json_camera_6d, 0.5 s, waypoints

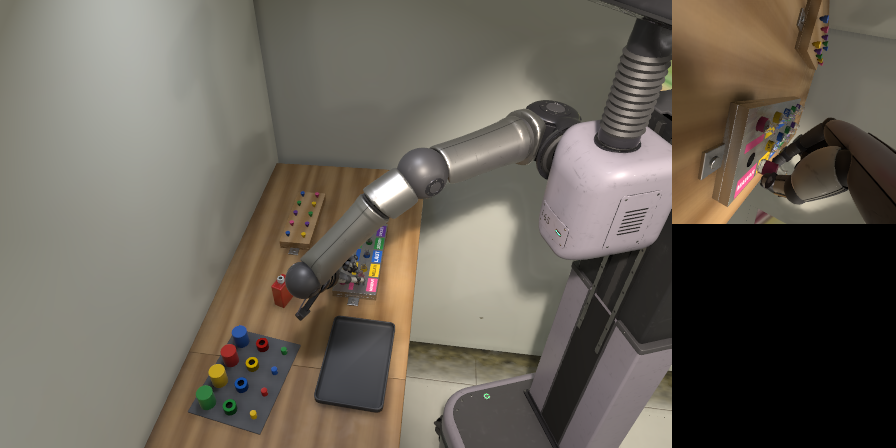R 51 113 1142, 79 34 51, -21 -64 74, 4, tips 13 28 105, 13 51 106, 6 37 56, -8 35 50. Base. Camera 889, -6 -75 -66
{"arm": {"position": [0.051, 0.113, 1.142], "rotation": [-0.582, 0.690, 0.430, -0.207, -0.637, 0.743], "gripper": 0.004, "thumb": [0.013, 0.028, 0.105], "index": [0.013, 0.051, 0.106], "middle": [0.006, 0.037, 0.056], "ring": [-0.008, 0.035, 0.050]}, "base": [0.000, 0.000, 0.000]}

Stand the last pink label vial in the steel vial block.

{"arm": {"position": [0.051, 0.124, 1.152], "rotation": [-0.582, 0.690, 0.430, -0.207, -0.637, 0.742], "gripper": 0.000, "thumb": [0.014, 0.033, 0.104], "index": [0.014, 0.046, 0.105], "middle": [0.005, 0.037, 0.056], "ring": [-0.008, 0.035, 0.050]}, "base": [0.000, 0.000, 0.000]}
